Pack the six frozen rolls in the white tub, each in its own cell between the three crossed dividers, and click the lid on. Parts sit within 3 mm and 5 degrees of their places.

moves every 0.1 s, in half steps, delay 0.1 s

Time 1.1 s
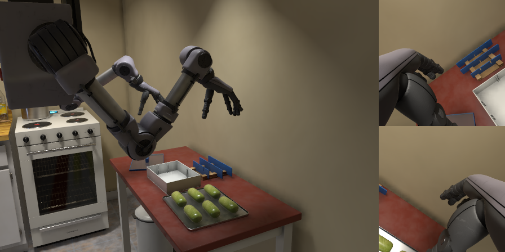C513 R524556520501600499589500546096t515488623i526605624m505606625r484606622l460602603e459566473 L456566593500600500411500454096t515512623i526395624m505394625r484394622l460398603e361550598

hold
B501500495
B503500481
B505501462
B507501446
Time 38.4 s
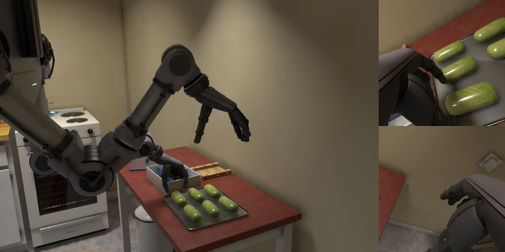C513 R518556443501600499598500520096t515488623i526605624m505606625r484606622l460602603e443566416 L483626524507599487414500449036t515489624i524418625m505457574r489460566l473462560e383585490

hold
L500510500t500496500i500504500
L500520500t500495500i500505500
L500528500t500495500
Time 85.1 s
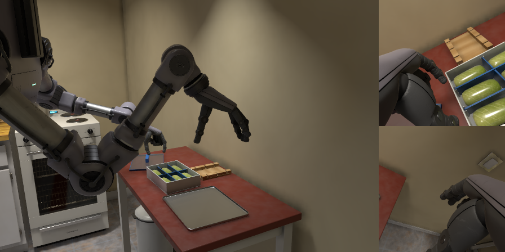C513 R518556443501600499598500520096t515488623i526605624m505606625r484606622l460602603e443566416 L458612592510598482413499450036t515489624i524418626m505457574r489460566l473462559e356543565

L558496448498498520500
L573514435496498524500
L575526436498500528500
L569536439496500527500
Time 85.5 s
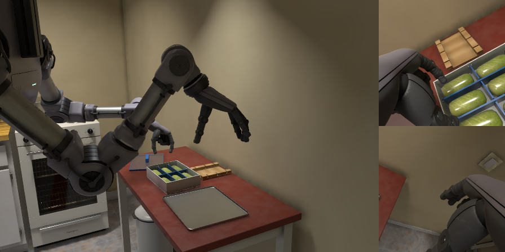C513 R518556443501600499598500520096t515488623i526605624m505606625r484606622l460602603e443567416 L468610583497598481415487449036t515489624i524418626m505457574r489460566l473462559e370559555

L560542446498500523500
L542542459499500518500
L523536475500500511500
L508532491
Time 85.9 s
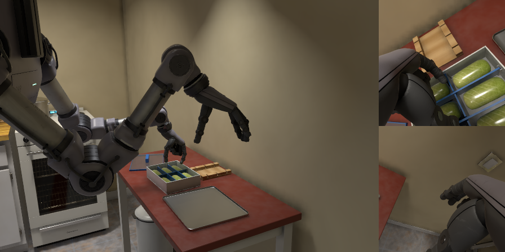C513 R519556443501600498598500520096t515488623i526605624m505606625r484606622l460602603e443566416 L480618571481596478418473450036t515489624i524418626m505457574r489460566l473462559e394572537

L501530499
L500524500
L500516503
L500510503
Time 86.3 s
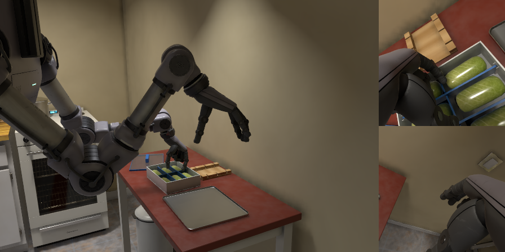C513 R518556443501600499598500520096t515488623i526605624m505606625r484606622l460602603e443566416 L481624570479595479419471450036t515489624i524418626m505457574r489460566l473462559e397573533

L500508500
hold
L500504500
hold
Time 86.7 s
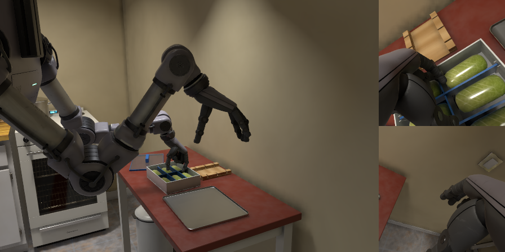C513 R518556443501600499598500520096t515488623i526605624m505606625r484606622l460602603e443566416 L481626570479595479419471450036t515489624i524418626m505457574r489460566l473462559e397573533

hold
hold
hold
L499498499
L500490500
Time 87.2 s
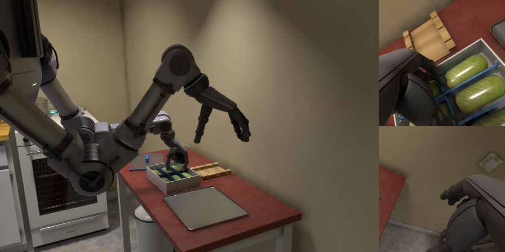C513 R518556443501600499598500520096t515488623i526605624m505606625r484606622l460602603e443566416 L481626570479596479419471449036t515489624i524418626m505457574r489460566l473462559e397573533

L499476501
L501466501
L499474501
L500490500
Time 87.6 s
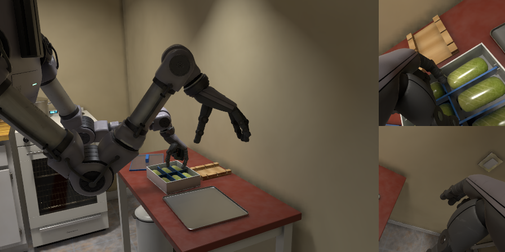C513 R518556443501600499598500520096t515488623i526605624m505606625r484606622l460602603e443566416 L481621570479596479419471449036t515489624i524418626m505457574r489460566l473462559e397573534

hold
hold
L495484509503502503500
L488470521507504507500
L476468549513506510500
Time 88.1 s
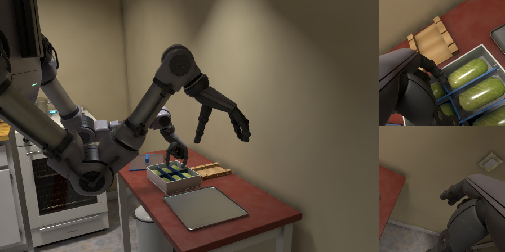C513 R518556443501600499598500520096t515488623i526605624m505606625r484606622l460602603e443566416 L480620571479595479419471450036t515489624i524418626m505457574r489460566l473462559e397572535

L463482570517508511500
L454500580519508512500
L455514579519508512500
L467524557516508510500
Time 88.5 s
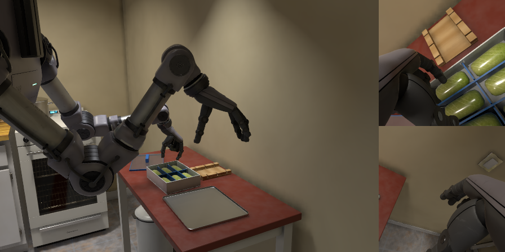C513 R518556443501600499598500520096t515488623i526605624m505606625r484606622l460602603e443567416 L473615584471595491418470451036t515489624i524418626m505457574r489460566l473462559e394569541

L481528534511506505500
L490530513506502503500
L496530504
L500524500
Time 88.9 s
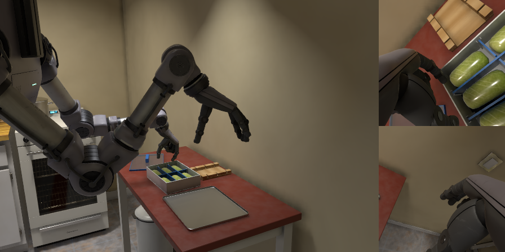C513 R518556443501600499598500520096t515488623i526605624m505606625r484606622l460602603e443566416 L468621593466594500418470451036t515489624i524418626m505457574r489460566l473462559e393568543

L501516499
L500510500
L500508500
hold
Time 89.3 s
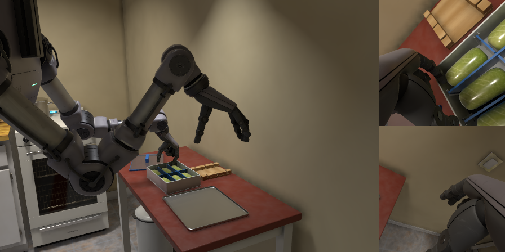C513 R518556443501600499598500520096t515488623i526605624m505606625r484606622l460602603e443566416 L468625593466594500418470451036t515489624i524418626m505457574r489460566l473462559e394569541

L501504499
L501502499
hold
L500500497
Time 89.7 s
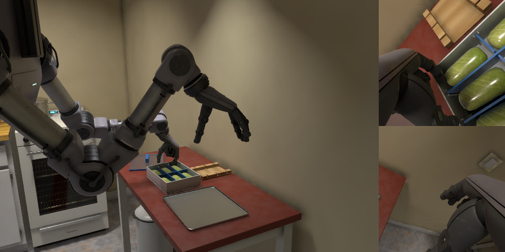C513 R518556443501600499598500520096t515488623i526605624m505606625r484606622l460602603e443566416 L469625593466594500418471451036t515489624i524418626m505457574r489460566l473462559e394569541

hold
L500498500
L499490501
L497470500
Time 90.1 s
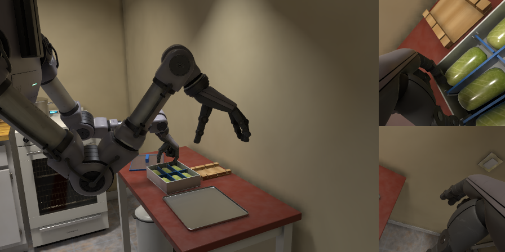C513 R518556443501600499598500520096t515488623i526605624m505606625r484606622l460602603e443566416 L468625593466594500418471451036t515489624i524418626m505457574r489460566l473462559e394569541

L494454500500500497500
L484454502494498486500
L475464503488498472500
L468474502485496464500
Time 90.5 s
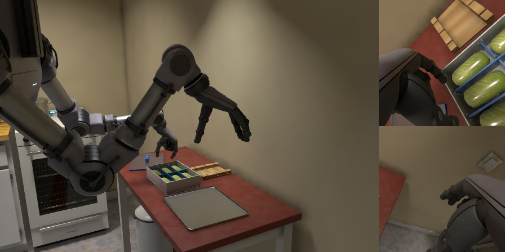C513 R519556443501600499598500520096t515488623i526605624m505606625r484606622l460602603e443566416 L467617593472596498416475451036t515489624i524418626m505457574r489460566l473462559e389567545

L467482499485496464500
L467486499485496464500
L467490499485498464500
L472492501487498471500
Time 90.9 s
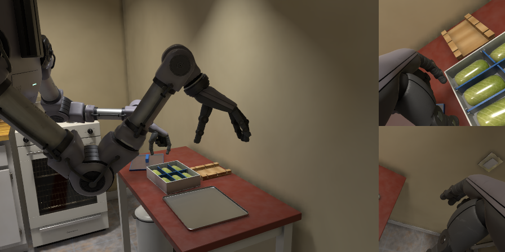C513 R518556443500600499598500520096t515488623i526605624m505606625r484606622l460602603e443566416 L461613592497599488413492451036t515489624i524418626m505457574r489460566l473462559e366555558

L482494499490498479500
L490496499493498487500
hold
hold
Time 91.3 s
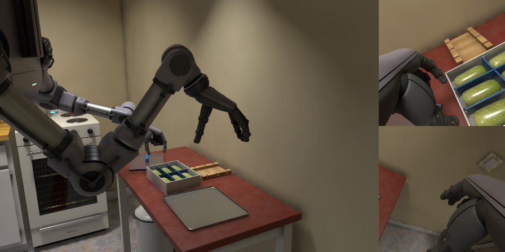C513 R518556443501600499598500520096t515488623i526605624m505606625r484606622l460602603e443566416 L458612592510598482413500450036t515489624i524418626m505457574r489460566l473462559e356543564

hold
B500501500
B498507500
B495517500
B492529500
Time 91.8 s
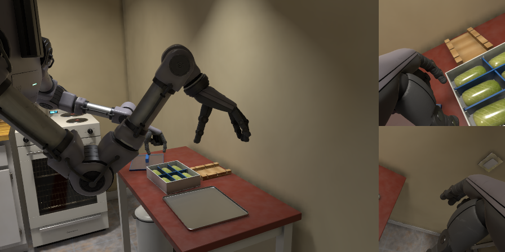C513 R518556443501600499598500520096t515488623i526605624m505606625r484606622l460602603e443566417 L458612592510598481413500450036t515489624i524418626m505457574r489460566l473462559e356543565

B489541500
B486551500
B483559500
B482562501
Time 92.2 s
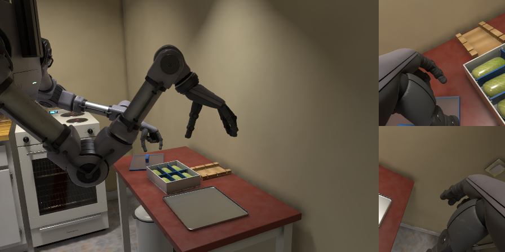C513 R511556458501600499598500520096t515488623i526605624m505606625r484606622l460602603e436566431 L451612607510598482413500450036t515489624i524418626m505457574r489460566l473462559e349543579

B481566501
B482564500
B482563500
B484556500
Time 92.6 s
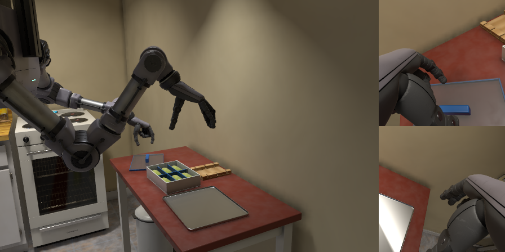C513 R498556483501600499598500520096t515488623i526605624m505606625r484606622l460602603e423566455 L438612632510598482413500450036t515489624i524418626m505457574r489460566l473462559e336543604

B486549500
B489538500
B492526500
B496515500
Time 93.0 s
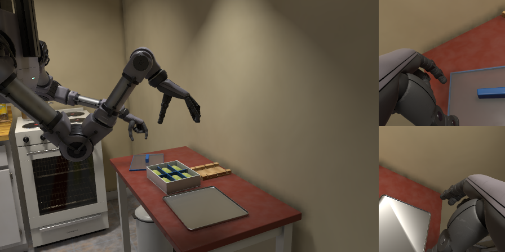C513 R488556502501600499598500520096t515488623i526605624m505606625r484606622l460602603e413566475 L428612651510598482413500450036t515489624i524418626m505457574r489460566l473462559e326543623

hold
hold
hold
hold
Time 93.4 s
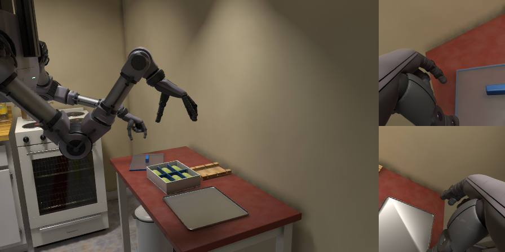C513 R487556505501600499598500520096t515488623i526605624m505606625r484606622l460602603e412566478 L426612654510598482413500450036t515489624i524418626m505457574r489460566l473462559e325543627

hold
hold
hold
Lt500503500i500496500m500500504
Lt500510501i501489501m500495523
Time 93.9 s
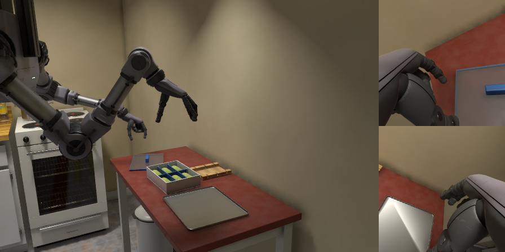C513 R487556505501600499598500520096t515488623i526605624m505606625r484606622l460602603e412566478 L426612654510598482413500450036t515489624i524418626m505457574r489460566l473462559e325543626

Lt500517500i501484500m500472544
Lt500519499i502481498m500448545
Lt500514498m500447528
Lm500461508
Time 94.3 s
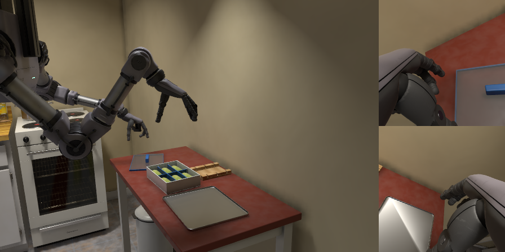C513 R487556505501600499598500520096t515488623i526605624m505606625r484606622l460602603e412566478 L426612654510598482413500450082t515508624i525399625m505422623r489460566l473462559e324543627

Lm500481500
Li500499500
Lt500499500i499505501m500503500
L504494496497502500500t500496501i499509501m500509500
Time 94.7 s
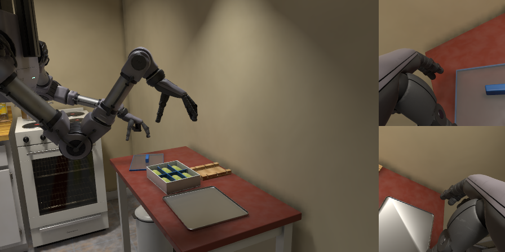C513 R487556505501600499598500520096t515488623i526605624m505606625r484606622l460602603e412566478 L426612654510598482413500450096t515512623i526394624m505394625r489460566l473462559e324543627

L505488491494506497500t500492501i499512501m500512500
L508486489493508496500t500490501i499511500m500511500
L510492487491508497500t500489500i499510500m500511500
L515498481489510497500t500489500i499510500m500511500
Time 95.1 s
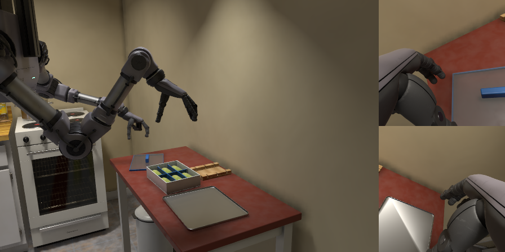C513 R487556506501600499598500520096t515488623i526605624m505606625r484606622l460602603e412566478 L427610652511597478411500454079t515503624i525409626m505408625r489460566l473462559e325540628

L516506477486512495500t500489500i499511500m500511500
L518510476486514495500t500489500i499511500m500511500
L518512476487514493500t500488500i499511500m500511500
L518514476486514495500t500489500i500505500m500505500
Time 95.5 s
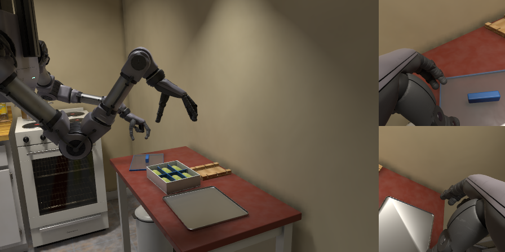C513 R487556505501600499598500520096t515488623i526605624m505606625r484606622l460602603e412566478 L431611647512594468408498462053t515490624i523422626m505421625r489460566l473462559e328543627

L516516477486514495500t500491500i500504500m500505500
L515516478486514495500t500496499i500504499
L517516480486512495500t500501500i500502500m500501500
L515518481486512495500t500499500m500501500
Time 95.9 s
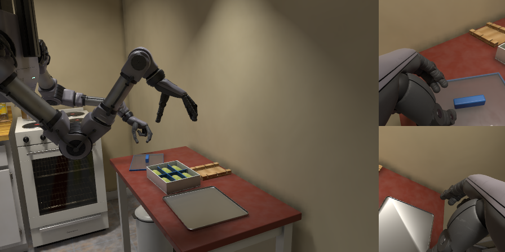C513 R487556505501600499598500520096t515488623i526605624m505606625r484606622l460602603e412566478 L434614642512590457404499471036t515480624i523428625m505428625r489460566l473462559e333549625

L515520481486514495500t500495500i500502500m500502500
L514520480486514495500t501486498i500506499m500507498r500500497l500500498
L515522481486514495500t500499500i500499500m500499500r500500501l500500501
L515524481486512495500m500498500r500500501l500500501
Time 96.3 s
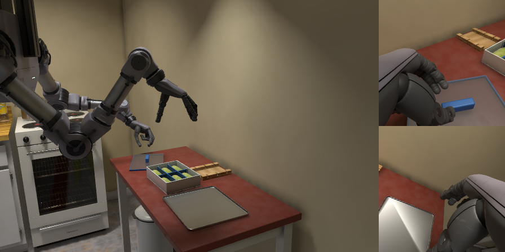C513 R487556505501600499598500520096t515488623i526605624m505606625r484606622l460602603e412566478 L437618638511584447402500481026t516473623i522432625m505431624r489460564l473462558e340554622

L515524481487512493500m500496501
L511522486490510496500
L508520489491508497500
L507518493493506499500
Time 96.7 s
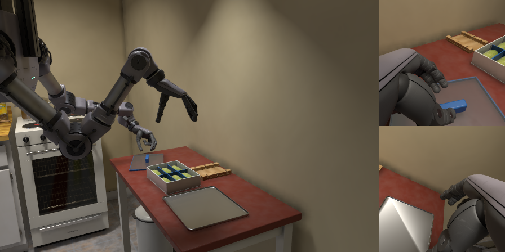C513 R487556505501600499598500520096t515488623i526605624m505606625r484606622l460602603e412567478 L440623634509579439401503488035t515478624i523428625m505428625r489460566l473462560e348558618

L507516493494506497500
L504510496
hold
L499500501
